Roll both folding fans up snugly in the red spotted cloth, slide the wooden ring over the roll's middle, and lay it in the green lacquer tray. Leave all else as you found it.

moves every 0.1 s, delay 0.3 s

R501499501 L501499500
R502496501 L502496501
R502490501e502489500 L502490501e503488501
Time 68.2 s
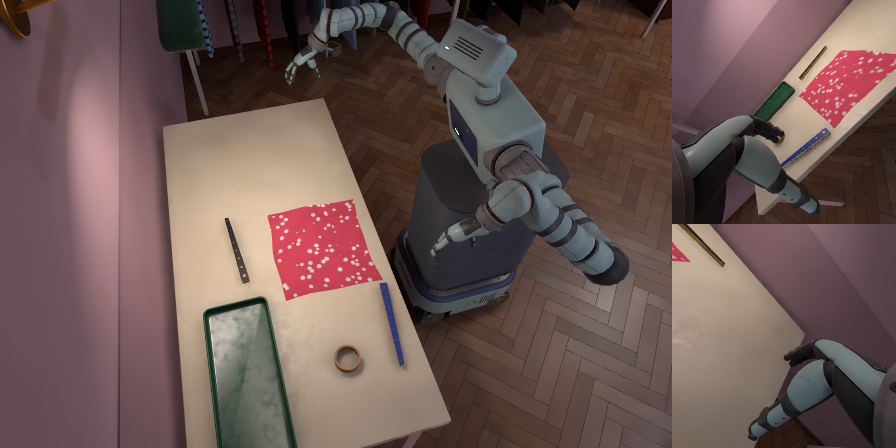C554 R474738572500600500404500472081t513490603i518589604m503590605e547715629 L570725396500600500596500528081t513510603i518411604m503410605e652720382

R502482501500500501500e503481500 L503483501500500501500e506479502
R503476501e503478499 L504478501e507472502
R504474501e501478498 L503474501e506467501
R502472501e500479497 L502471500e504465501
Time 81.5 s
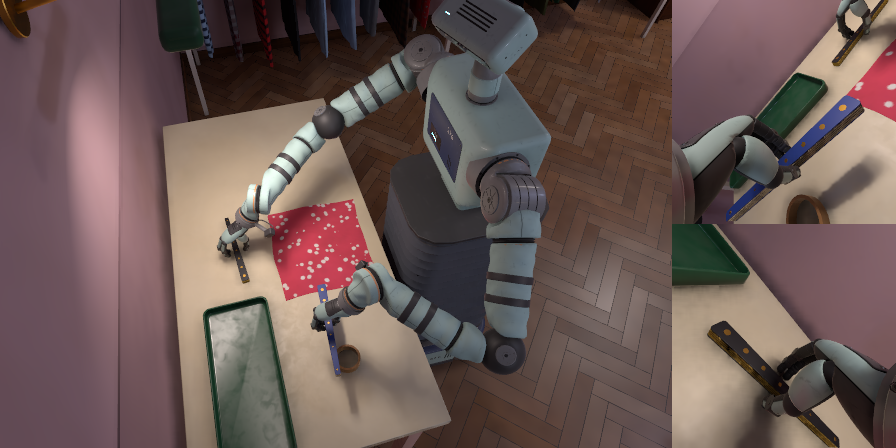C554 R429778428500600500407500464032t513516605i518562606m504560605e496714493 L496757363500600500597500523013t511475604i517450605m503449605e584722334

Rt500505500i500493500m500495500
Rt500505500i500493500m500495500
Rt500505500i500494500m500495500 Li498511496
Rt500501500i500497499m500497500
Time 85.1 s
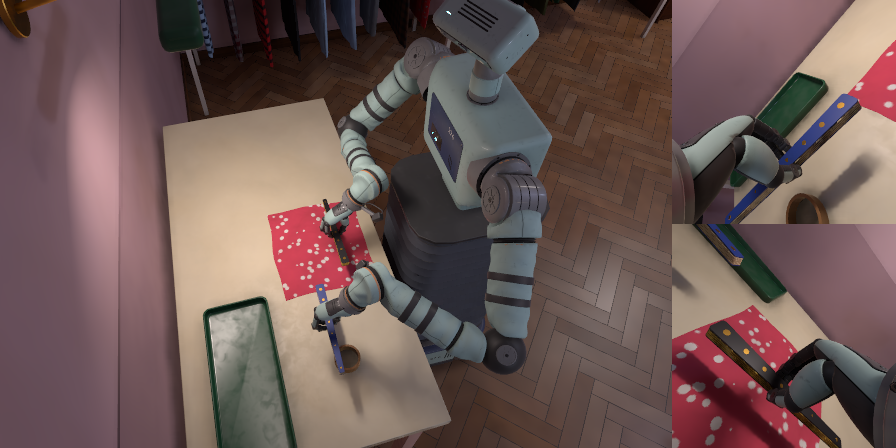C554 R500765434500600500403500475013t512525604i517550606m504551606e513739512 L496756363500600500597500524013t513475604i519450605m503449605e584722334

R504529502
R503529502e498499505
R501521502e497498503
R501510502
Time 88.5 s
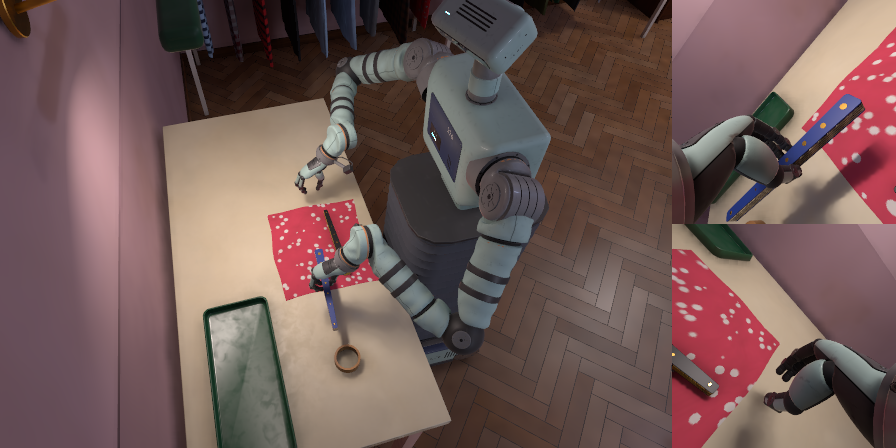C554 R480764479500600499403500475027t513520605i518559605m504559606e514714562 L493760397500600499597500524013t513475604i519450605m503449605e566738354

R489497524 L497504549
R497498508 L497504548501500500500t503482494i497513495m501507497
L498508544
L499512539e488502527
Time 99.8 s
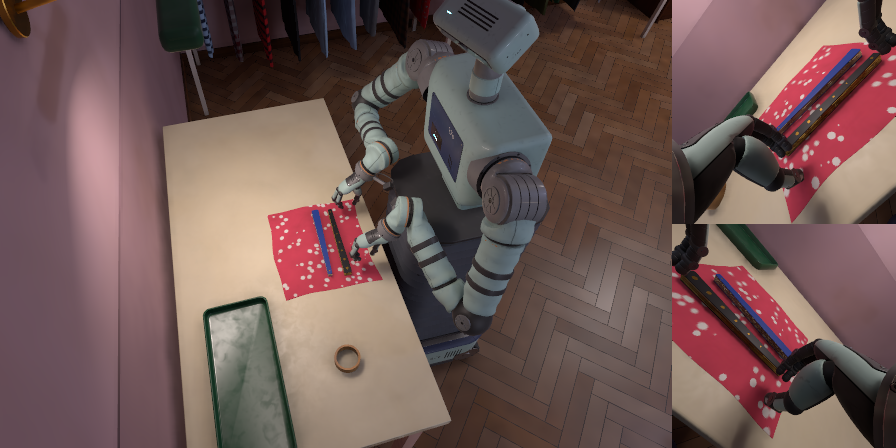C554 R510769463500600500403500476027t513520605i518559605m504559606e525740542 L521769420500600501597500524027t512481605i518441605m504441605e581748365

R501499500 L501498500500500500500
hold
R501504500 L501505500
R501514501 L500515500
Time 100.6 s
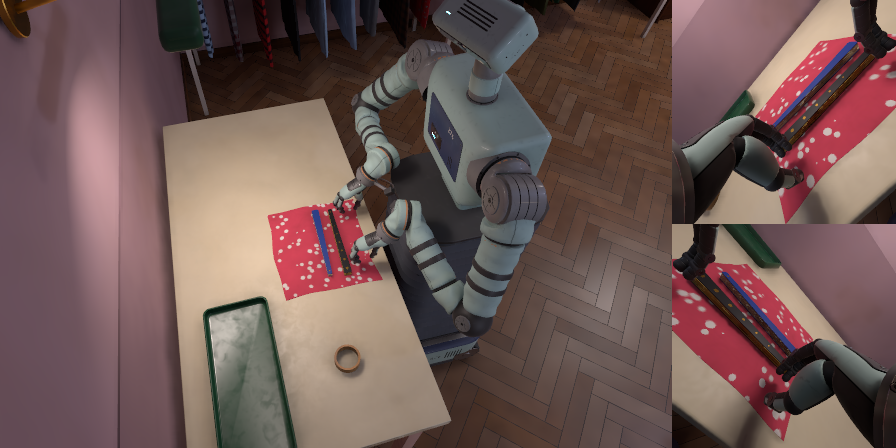C554 R510775463500600500403500476027t513520605i518559605m504559606e525740542 L521775420500600500597500524027t512481605i518441605m504441605e581748363

R501505500e496497501 L501505500
hold
hold
Lt501500500
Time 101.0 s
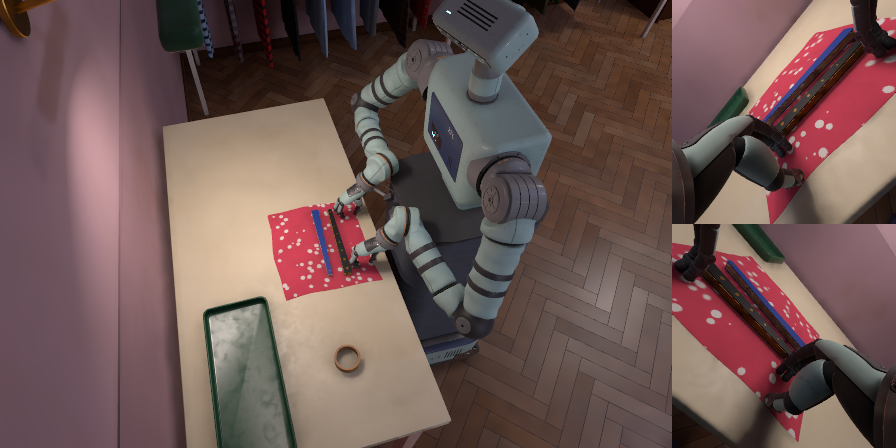C554 R510779462500600500403500476027t512519605i518559605m504559605e524739542 L521779420500600500597500524027t512480605i518441605m504441605e581746361

Rm499500500
Rt501501500
L500501500
R500501501 Lt501501500
Ri500499500
hold
L501501500t501500500
Rm501500500
hold
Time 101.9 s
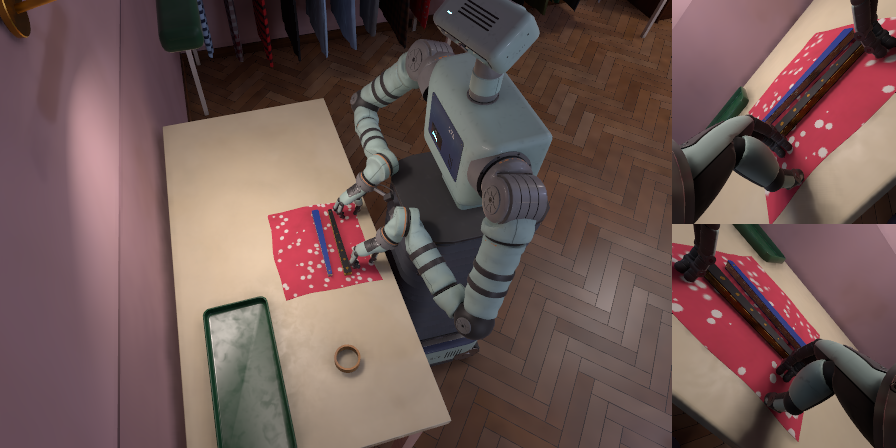C554 R511779462500600500403500476026t512520605i518559605m504558605e524739543 L521779420500600500597500524027t512481604i518441605m504441605e581747361

Rt501501500 Li499500500
Rt500505500i500496500m500495500 Lt500496500i500505500m500504500
hold
Rt500505500i500496500 Lt500496500i500505500m500505500
Rt500505500i500495500m500495500 Lt500496500i500506500m500505500
R500500500t500505500i500495500m500495500 Lt500496500i500506500m500505500
Rt500506500i500495500m500495500 L501502500i500506500m500505500
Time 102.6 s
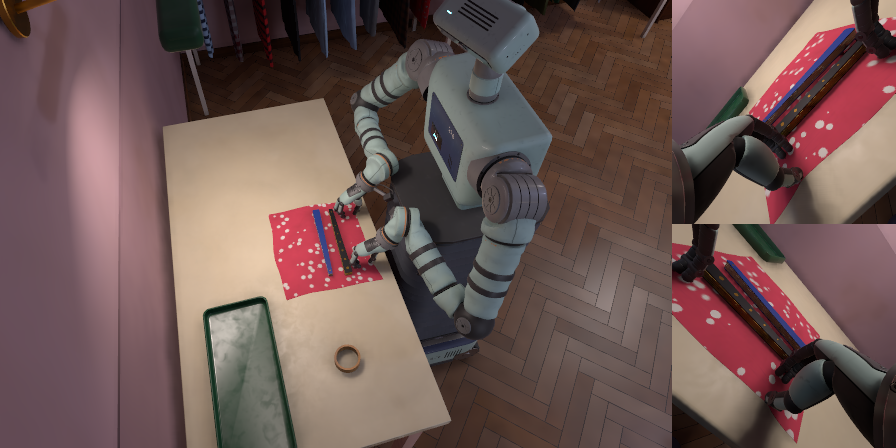C554 R511779462500600500403500476020t512522605i518555605m504554605e524739543 L521779420500600500597500524021t512478604i518444605m504445605e581747361

R500501500t500506500i500495500m500495500 Lt500496500i500507499m500505500
Rt500506500i500495500m500495500 Lt500496500i500507499m500505500
R501501501t501507500i500494500m500495500 L501501500t500496500i500501500m500505500
R500501501t501507499i500494500m500495500 Lt500496500m500505500
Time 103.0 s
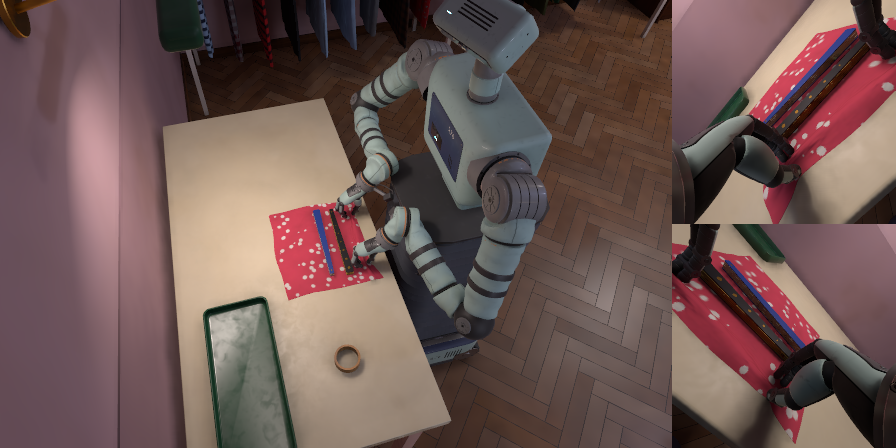C554 R510779462500600500403500476010t512526605i518550605m504549605e524739542 L521779420499600500597501524011t513474604i518449606m504451605e581747361

Rt501508499i500494499m500495500 Lt500496500m500505500
Rt500507500i500494499m500495500 Lt500495500i500498500m500505500
Rt500504500i500496499m500498500 Lt500495500m500505500
Rt501508497i499494498m500497498 L501502499t500495500m500504500
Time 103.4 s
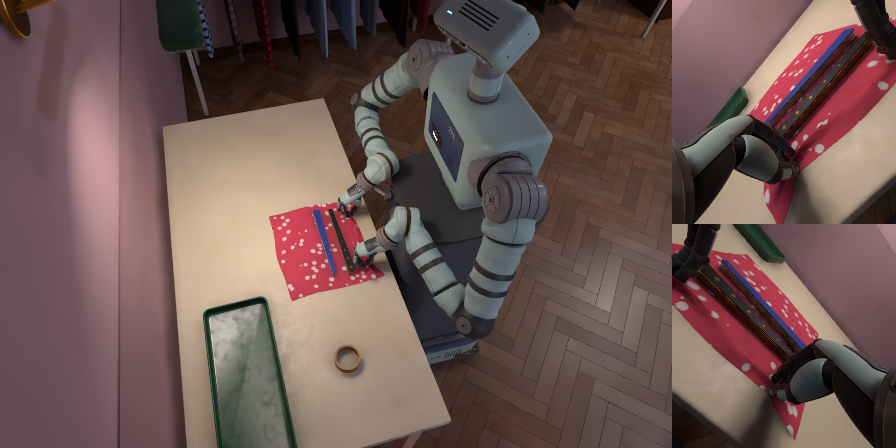C554 R511779462500600500403500476000t512532605i518544606m504543606e524739543 L521779420500600500597500524003t513470604i518452605m504456605e581747361

Rt501513495i498490496m500496498 Lt500494500
R500501500t501514495m500495498 L501502500t500496499i500502500m500502499
Lt500491497i500506499m500504498
L500501499t501487495i499508498m500506497
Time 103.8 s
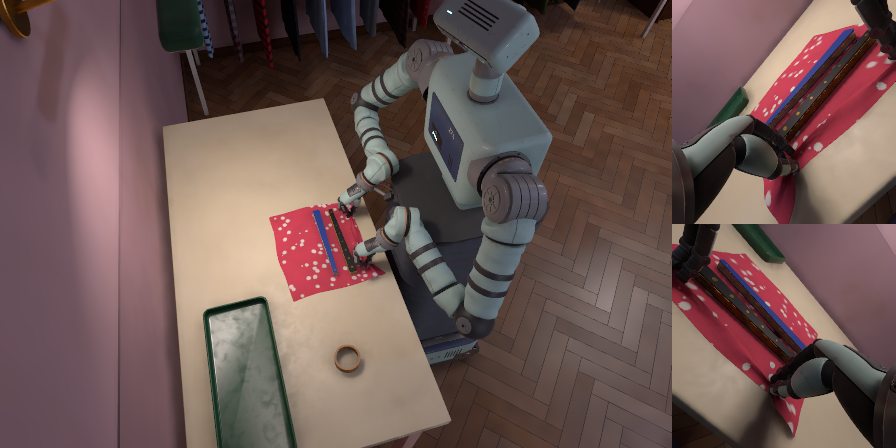C554 R511779462500600500403500476000t512533605i518543606m504540605e524739543 L521779420500600500597500524000t513468605i518450605m504459606e581747361

R500501501 L500501499
hold
L501502500i500505498
hold
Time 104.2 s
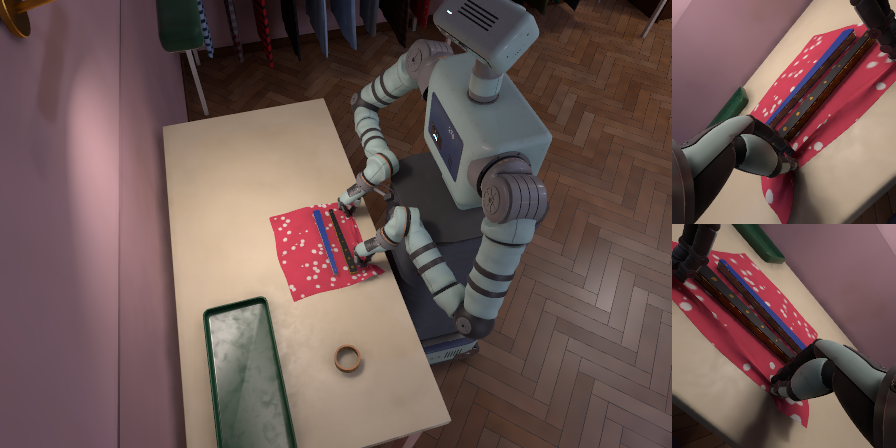C554 R511779462500600500403500476000t512533605i517543606m503537604e524739542 L521779420500600500597500524000t513465605i517454605m503460605e581747361

hold
hold
R500502501
L501501500
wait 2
R494491499501500498500 L495491498501500498500
R488482498501500495500 L489481497501500495500
R482481496501500494500 L483481496501500494500
R479485495502500494500e483491492 L479486495501500493500e481499508
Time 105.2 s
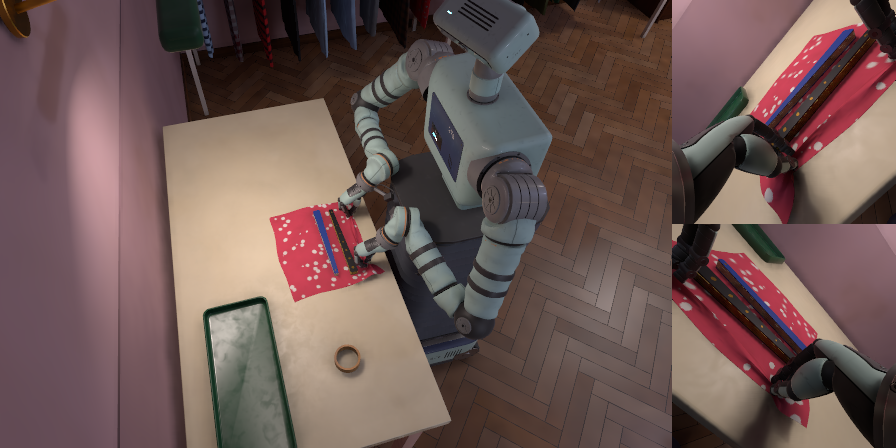C554 R510778462502600500403502476000t512534605i517543606m503537604e523739542 L520778419501600501597499524000t513465605i518454605m503461606e581747362

R476491494502500494500 L476491494502500494500e478496504
R474496493502500494500 L475496494502500495500e478495502
R474499493501500495500 L475499493501500495500e478494502
R474499494501500495500 L475499493501500494500e478493502
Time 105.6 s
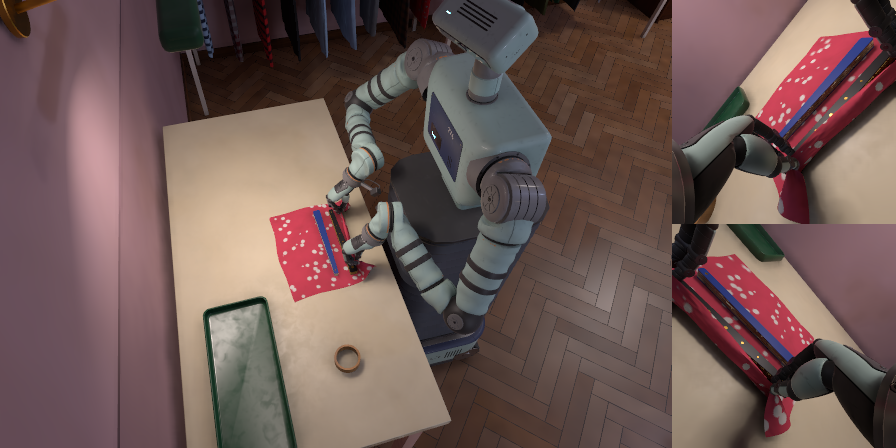C554 R501772460511599503404512476000t512534605i517543606m503537604e517736539 L511772417511599503596488524000t513465605i518454605m503461606e573747365

R475499494501500495500 L476500494501500495500
R478501494501500495500 L477501495501500496500
R481503495501500496500 L481503495501500496500
R485504497501500497500 L486504496501500497500
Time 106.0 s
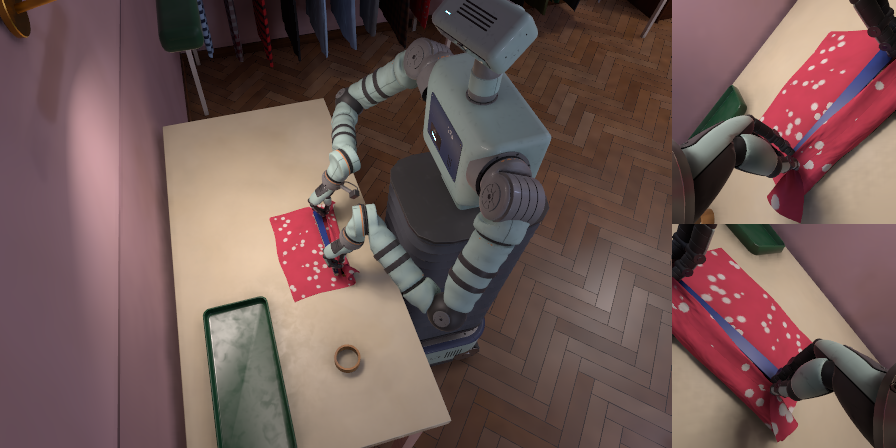C554 R489772457520598505405520476000t512534605i517543606m503537604e510732535 L500772414520598505595479523000t513465605i518454605m503461606e564744366

R493503499500500498500 L493502498
L499500500500500500500
R501498500
hold
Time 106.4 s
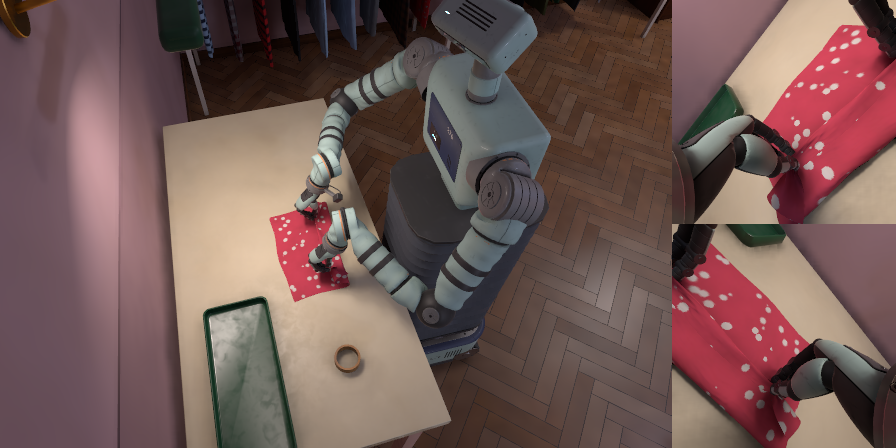C554 R483774456525597506406526477000t512534605i517543606m503537604e507730532 L493774413525597506594475523000t513465605i518454605m503461606e559742367

hold
hold
hold
L501499501
hold
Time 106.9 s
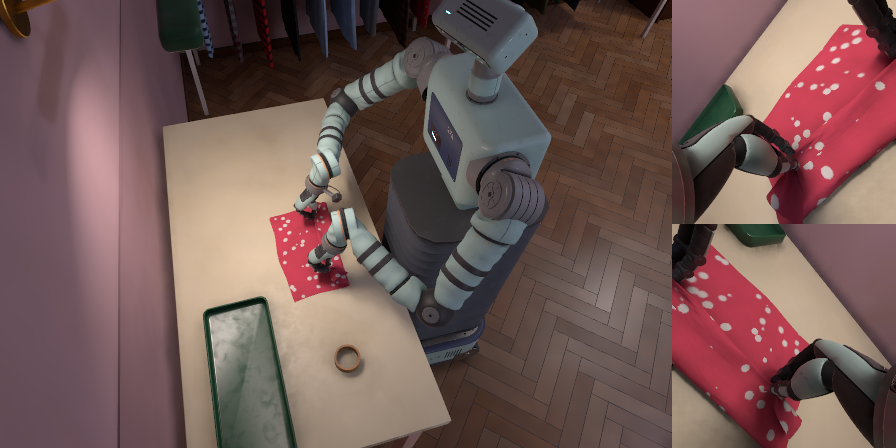C554 R483774456525597506406526477000t512534605i517543606m503537604e507730532 L493774413525597506594475523000t513465605i518454605m503461606e559742367

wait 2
Rt502510496i500492497m500501500 Lt500492497i500503499m501502499
Rt501500499i501502500m499510502 Lt500502499i500496500m500493500
Rt501488499i501513500m500519502 Lt499513500i500489500m500484500
Rt501484500i500516500m500521501 Lt499517500i500486500m500481500
Rt501484500i500516499 Lm501484500
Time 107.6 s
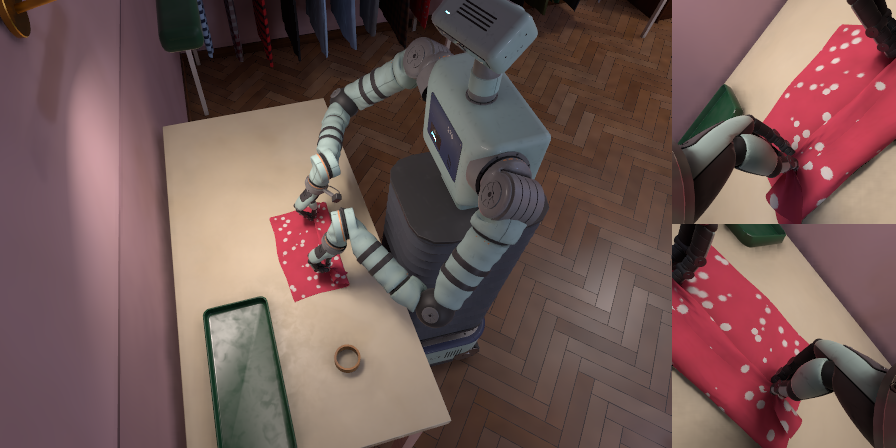C554 R483774456525597506406526477000t512534605i518544606m503539605e507730532 L493774413525597506594475523000t514465604i518453605m503459606e559742367

Rt500491500i500509499 Lm501492500
Rt500497500i500503500
Lm500499500
hold
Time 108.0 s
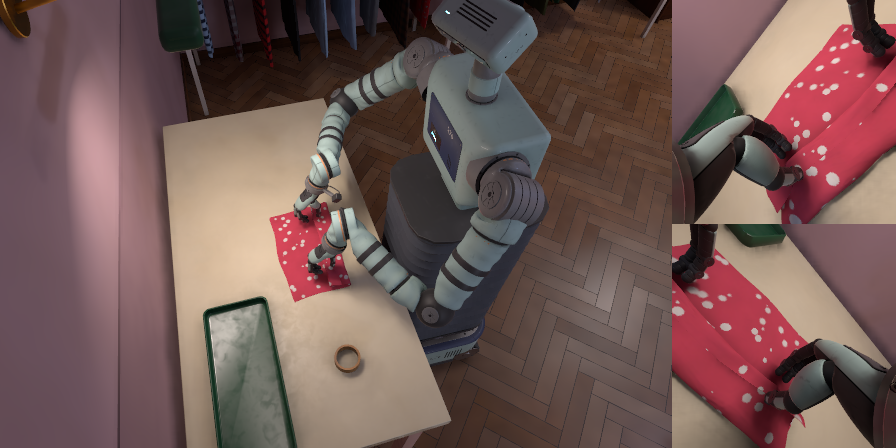C554 R483774456525597506406526477029t513519605i518560605m503559606e507730532 L493774413525597506594475523028t513481604i518440605m504440605e559742367

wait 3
R499492500 L498492499
R495481499 L495481498
R485478496499500504500 L486478497499500504500
R471486493498500510500 L474486494498500510500
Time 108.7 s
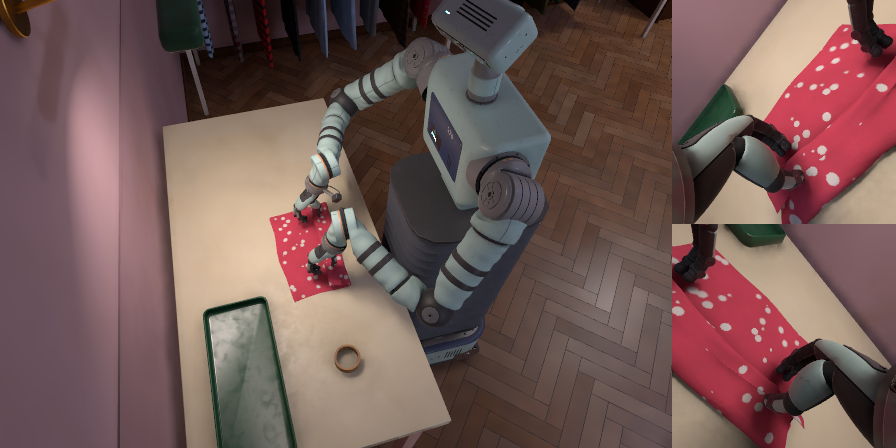C554 R483774456525597506406526477030t513518605i518560606m503560606e507730532 L493774413525597506594475523030t513482604i518439605m504439606e558742367

R462496491496500514500 L465496492497500514500
R458503490496500517500 L462503491496500516500
R466504492497500514500 L471504493496500514500
R484502497498500508500 L487502496498500508500
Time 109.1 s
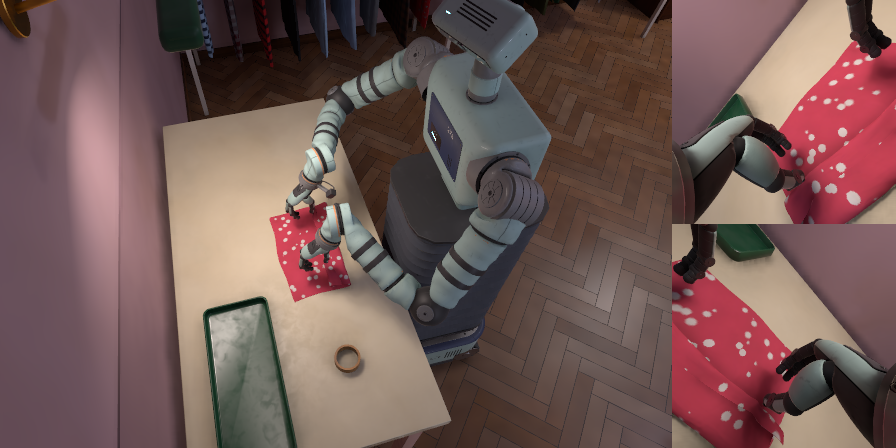C554 R473767453516599504404516476030t513518605i518560606m503560606e504727530 L484768411515599504596484524030t513482604i518439605m504439606e553739366

hold
hold
hold
hold
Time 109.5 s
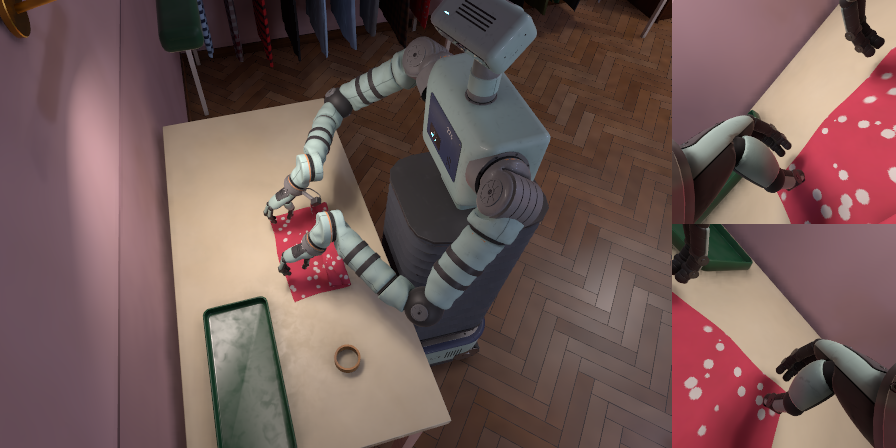C554 R461769450500600500403500476030t513518605i518560606m503560606e504727529 L473769408500600500597500524030t513482604i518439605m504439606e552738365

R500509497 L500509497e500498496
R501518494 L501518494
R502518494 L502519494
R501515496 L502515496
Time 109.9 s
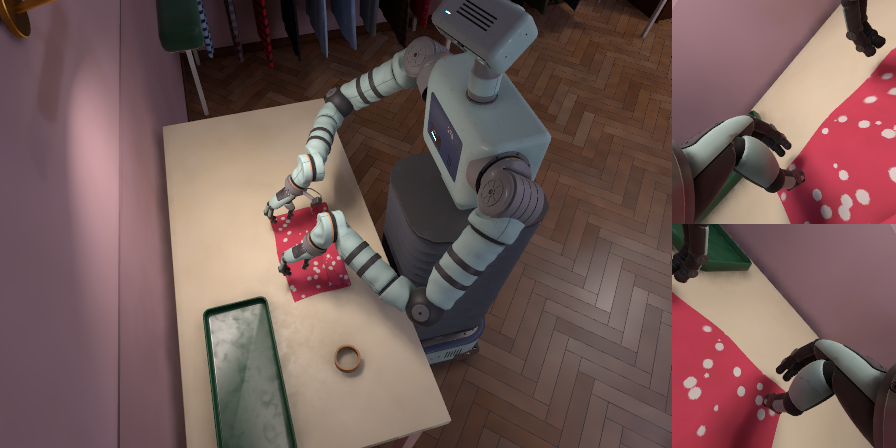C554 R461770450500600500403500476030t513518605i518560606m503560606e504728528 L474770408500600500597500524030t513482604i518439605m504439606e552737364

R501511498 L501511498
R501507500 L501507500
R501503501 L501503501
hold
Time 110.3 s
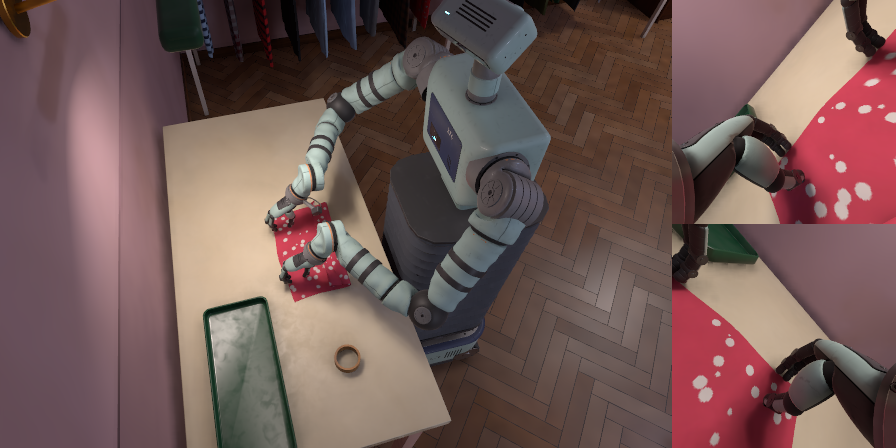C554 R461778448500600500403500476030t513518605i518560606m503560606e506730526 L474778406500600500597500524030t513482604i518439605m504439606e554738363

hold
Rm500501500
hold
R501501500m501501500
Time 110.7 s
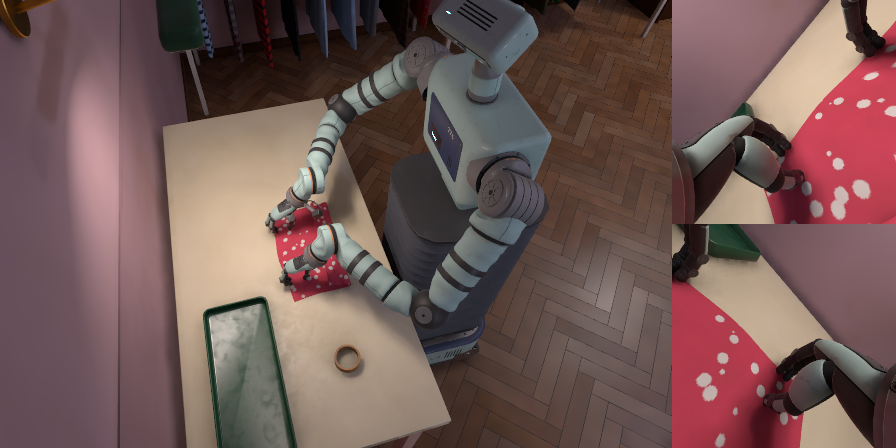C554 R461779448499600500403499476030t513518605i518560606m504561605e506730526 L474779406500600500597500524030t512482604i518439605m504439605e554738364

Ri499500499
L501502500i500501501
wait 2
Rt500499500i501500501
hold
Rm499500500 Lt501500501m499499500
hold
Rt500504500i500495500m500496500 Lt500496500i500506500m500504500
Rt500505500i500494500m500495500 L501502500t500494500i500507500
R501502501i500494500m500495500 L501501500i500507500m501505500
Rt500505500i500494500m500495500 Lt500494500i500508500m500505500
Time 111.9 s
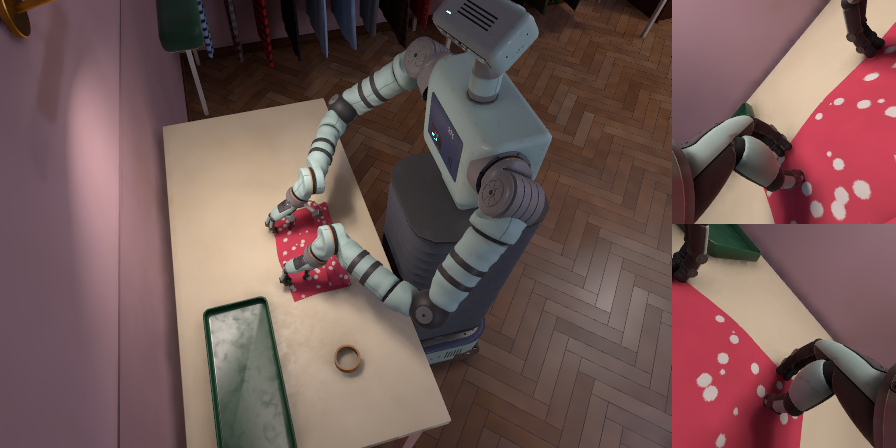C554 R461779448499600500403499476029t513518605i518560606m503560605e506730525 L474779406499600500597501524029t512482605i518440606m503440605e554738363

R501501501t500505500i500494500m500495500 Lt500495499i500507499m500505500
Rt500505500i500493500m500495500 L501502501t500494499i500508499m500505500
Rt500505500i500493500m500495500 Lt500495500i500507499m500505500
Rt500506500i500493500m500495500 Li500505500m500505500
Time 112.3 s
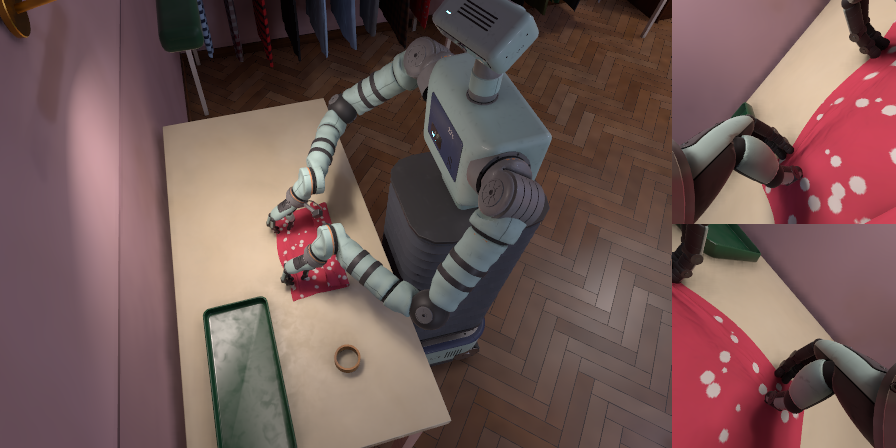C554 R461779448499600500403499476018t513523605i518553606m503554605e506730526 L474779406499600500597501524015t512475605i518449606m503446605e554738363

Rt500506500i500492499m500495500 Lt500496500i500505500m500505500
Rt500506500i500492499m500495500 Lt500495500i500505500m500505500
Rt500506500i500493498m500495500 Lt501494500i500505499m500505500
Rt500507500m500495500 Lt501494500i500505499m500505500
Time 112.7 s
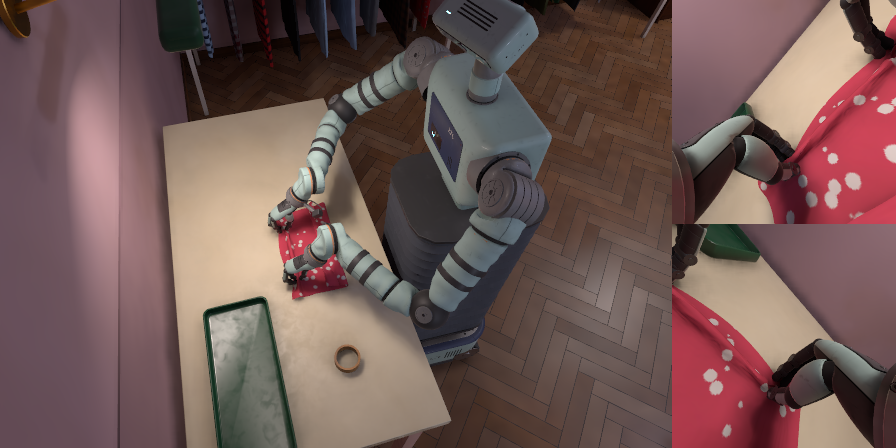C554 R461779448499600500403499476006t513529605i518546606m503548605e506730526 L474779406500600500597500524005t512472605i518455606m503452605e554738364

Rt500505500i500497499m500494500 L500501499t501493500m500505500
Rt500503499m500494500 Lt500497499m500505500
Rt501510497i499496498m500497498 L500502499t501492498i499504499m500502500
Rt501515495i499494497m500497497 Lt501487496i499507497m500503498
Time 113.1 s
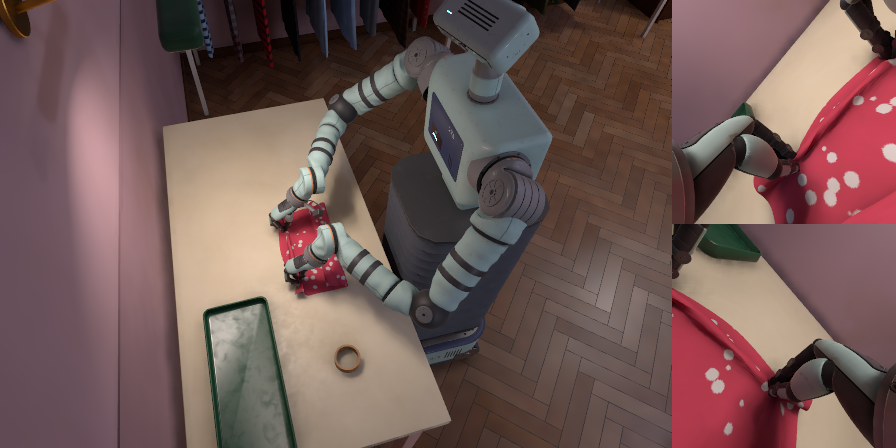C554 R461779448500600500403500476000t512531606i518539605m503543606e506730525 L474779406500600500597500524000t512469606i518459605m503458605e554738364

Rt501518495i499493497m501497497 Lt501483495i498509497m500503498
R500501501t502516495
hold
Rm500495498
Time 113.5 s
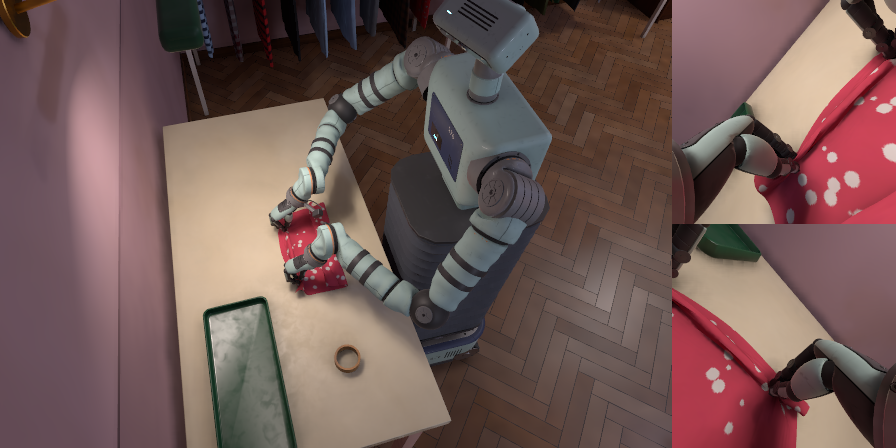C554 R461779448500600500403500476000t512532606i518536603m503542605e506730525 L474779406500600500597500524000t512469606i518459605m503460605e554738364

hold
R500502500
hold
R500501501
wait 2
R510491504499500502500 L509492502499500502500
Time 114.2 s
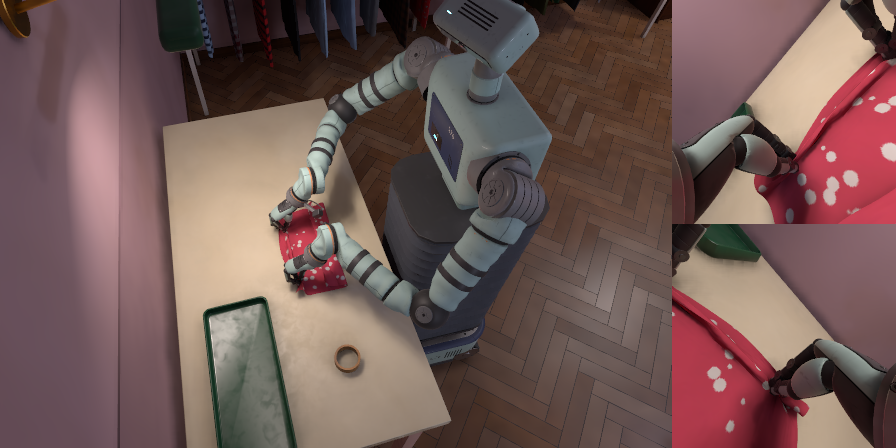C554 R461779448500600500403500476000t512534606i519536603m503542606e506730525 L474779406500600500597500524000t511469606i517459605m503460605e554738364

R520481507499500504500 L518481505499500505500
R525476507499500506500 L523475507498500506500
R528477508499500506500 L527476508498500507500
R531482509498500507500e513507513 L530482509498500508500
R533487509498500508500e516509514 L532488509498500508500
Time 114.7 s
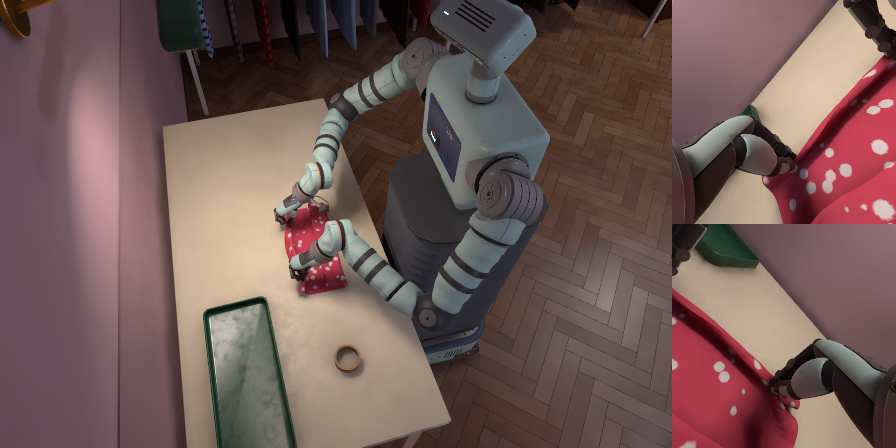C554 R467773450494600498403494476000t511534605i519536604m503542606e509732530 L479773408494600499597506524000t511468606i517459605m503460605e559740363

R534492510498500509500e519511513 L533494510498500509500
R534497510498500509500e521512513 L533498510497500509500e524507498
R533503509498500509500e522511512 L531503509497500509500e523505497
R531507509498500510500e521509511 L529508508498500509500e524504497
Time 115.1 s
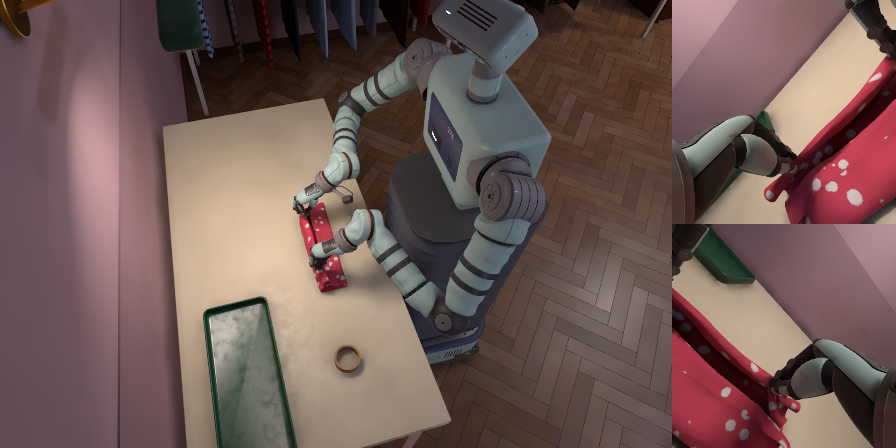C554 R481767454482598495405482476000t511534605i519536604m503542606e516736537 L493767412481598496595519523000t511468606i517459605m503460605e570744362

R528512508498501509500e519507510 L526513507498500508500e522503497
R524516506498500508500 L523515506498500507500e518502498
R517517504499500505500 L516516504499500505500e512501498
R510516502500500502500 L509516503e506500499
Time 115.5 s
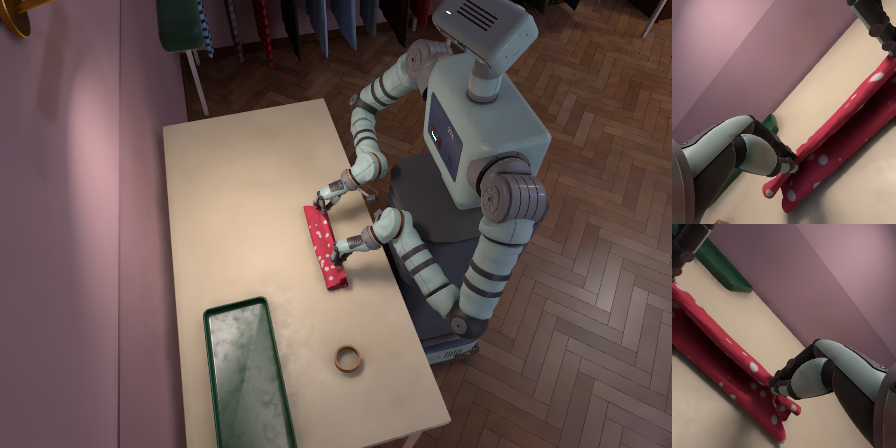C554 R494770458469595492408467477000t511534605i519536604m503542606e525740542 L505770415468594492592533522000t511468606i517459605m503460605e580746361

R504510501 L504510501
L502502500500500500500
hold
hold
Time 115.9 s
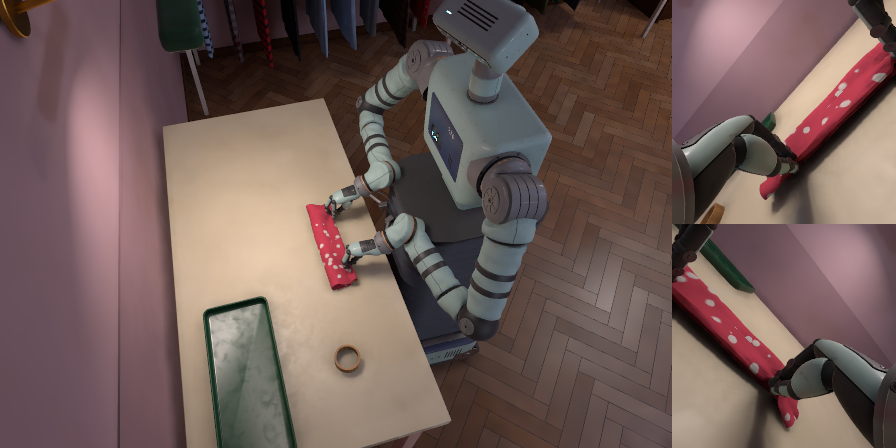C554 R498777459464593491410463478000t511534605i519536604m503542606e528742543 L509777416464593491590537522000t511468606i517459605m503460605e583746360

R503498500i498496498 L502498501500500499500
R504498501500500499500t502507498i499502501m500501499 L503498501t502491497i501503499m500497500
R505497501500500498500t501494499i500513502m500511499 L504498501501500498500t502504499i502490501m500487501
R504496501501500497500t501485499i500522502m500514500 L504496501501500497500t501513499i501483501m501485500
R502490501502500494500t502483499i500520501m501516499 L503489501501500494500t501515499i500480500m501483500
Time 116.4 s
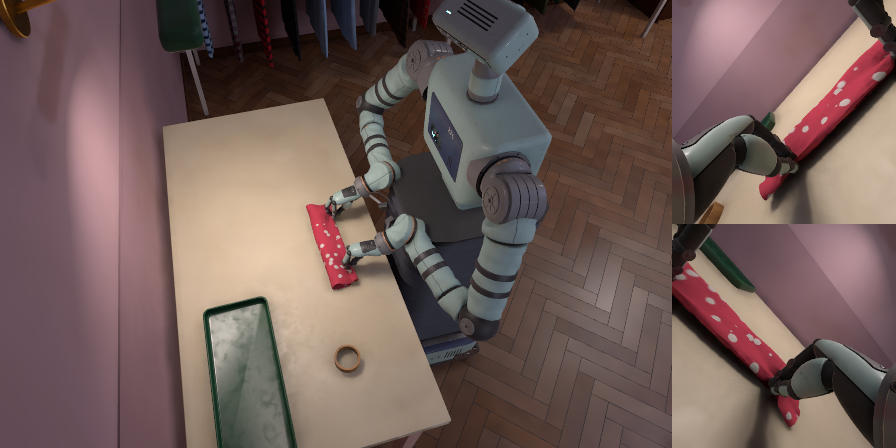C554 R499777459464593491410463477000t511534605i518537604m503542606e529742543 L510777416464593491590537522000t511468606i517459605m503460605e584747360

R499482500502500490500t501488500i499514500m500510500 L499482500502499490500i500486499
R493478498503500486500 L492479498503499487500t500505499i500494499e489505512
R485477497504500484500 L485477496504500485500e482505515
R478479495505500484500m500501500 L479478495504500484500e476505521
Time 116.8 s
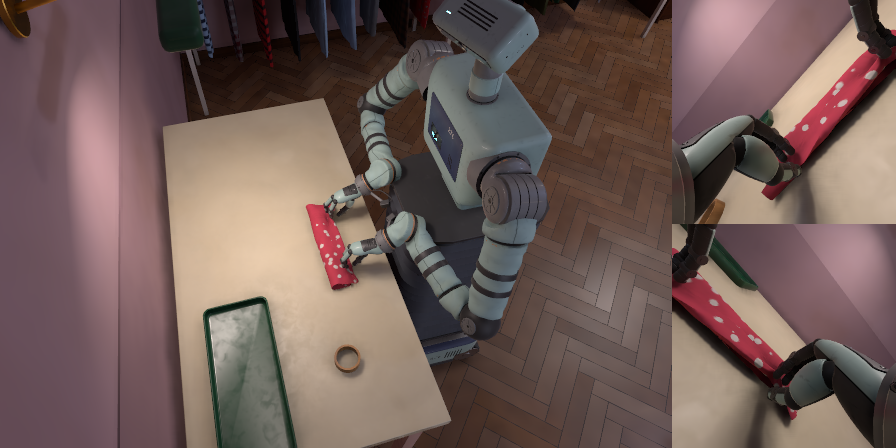C554 R500774460471596493407471477023t513521604i518557606m503557605e529742543 L511774417471596493593529523023t512479605i518443606m504444605e584748363

R476481494504500485500 L477481494504500484500
R486488496502500491500 L485488497502501490500
R497495499
R502498500500500500500 L502498501
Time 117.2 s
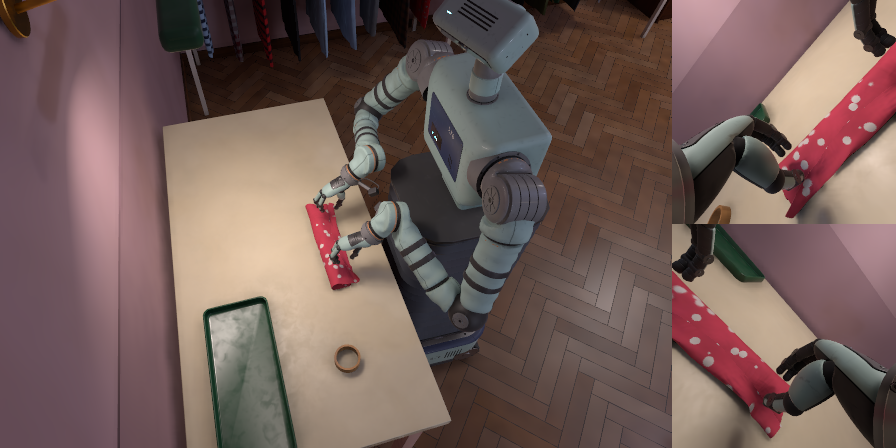C554 R492764458497600499403497476030t513518605i518560606m503561605e524743535 L503764415497600499597503524030t513482604i518439605m504440605e574750371

hold
hold
hold
hold
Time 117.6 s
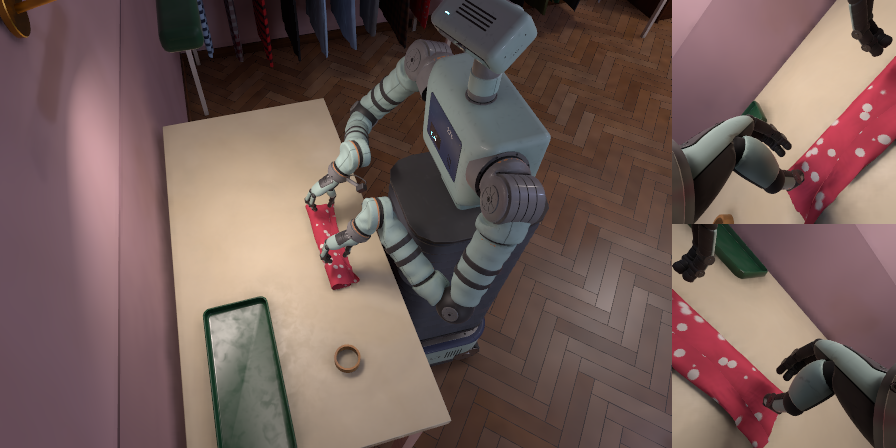C554 R491763457500600500403500476030t513518605i518560606m503561605e523743534 L502763415500600499597500524030t513482604i518439605m504440605e573750372

hold
R500498500
hold
hold
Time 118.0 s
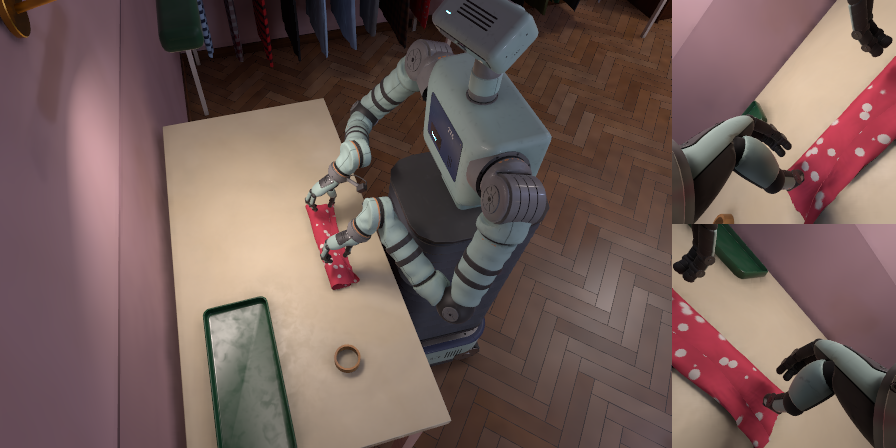C554 R491763457500600500403500476030t513518605i518560606m503561605e523743534 L502763415500600499597500524030t513482604i518439605m504440605e573750372

R501499500
hold
Rt500495500i500505500m500505500 L502499489496501500500t500506501i500494501m500494500
Rt500489500i500511500m500510500 L504499470488504499500t500512501i500488501m500488500
R503500490499500501500t500486500i500514500m500514500e496500493 L505500457482506499500t500517500i500484500m500483500e504486467
R507503471496500501500t500489500e495503480 L505500453480507499500t500518500i500482500m500482500e504482462
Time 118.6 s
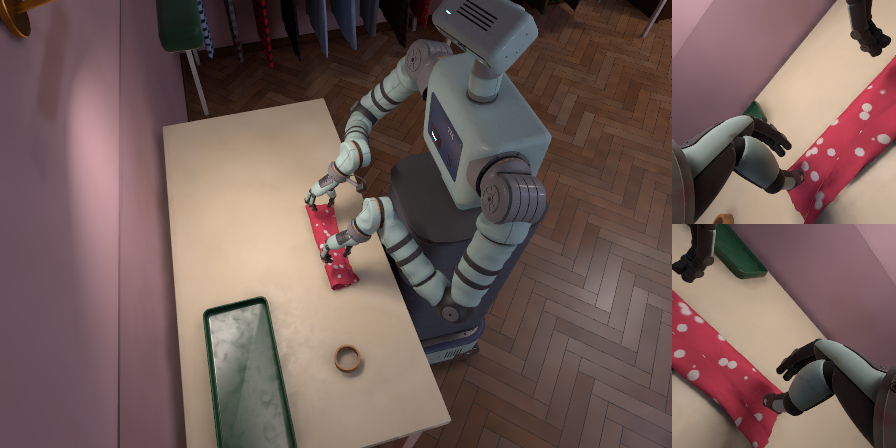C554 R491763457500600500403500476030t513518605i518561606m503561605e523742534 L502763414500600499597500523030t513482604i518439605m504440605e573750371

R509505458494499501500e497505470 L505500452480507499500t500516499m500484500e506479462
R510504454493499501500e497505467 L505500453480507498500i500491499e508477463
R510506455493499502500e497502469 L506500454480507498500e508474465
R510508457493499502500e497501471 L506501454480507499500e510472466
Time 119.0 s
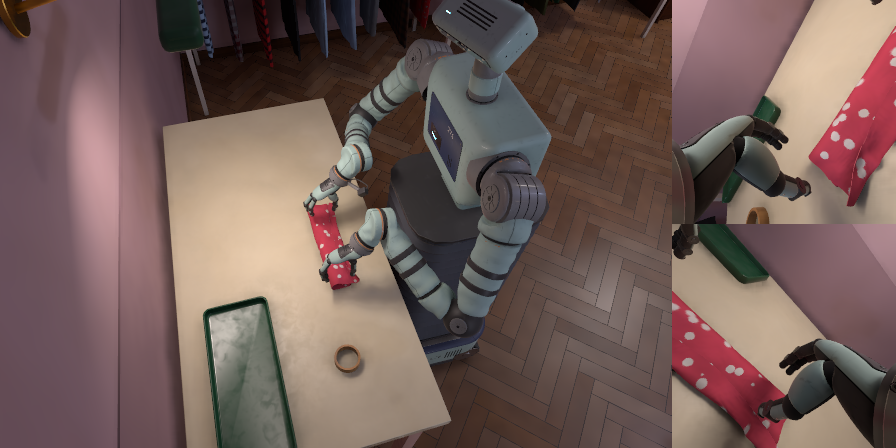C554 R492764449499600496403498476057t513505605i518574606m503574605e522744526 L504764395500596473599504514068t512500605i518420606m504421606e576742356

R508513468494499501500 L506501454480507499500e511470468
R504521484 L506501454480507498500e510469471
R501524495 L505501454480507499500e510468475
R500520500 L505501454480507499500e511469478
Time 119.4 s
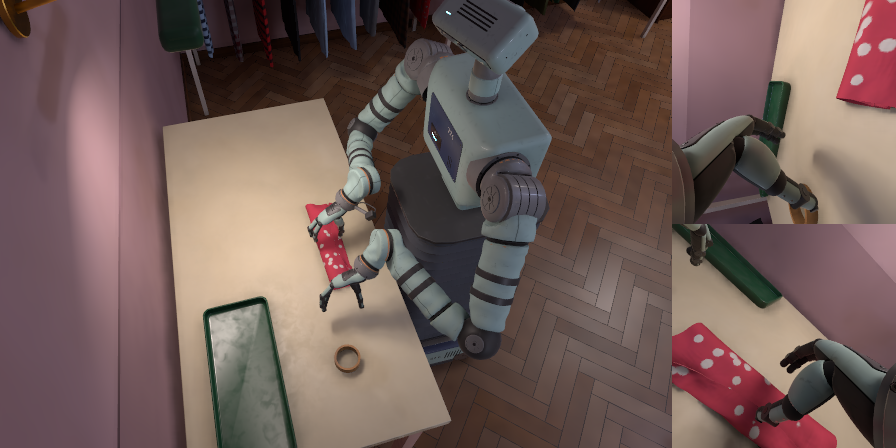C554 R496768429497599487403494475060t513503605i518575606m503575605e521745514 L506764373498584445600504502081t512508604i518414605m504413606e580730340

R501512502 L505500465484505499500e508476485
R501504502 L503499484e503489494
hold
hold
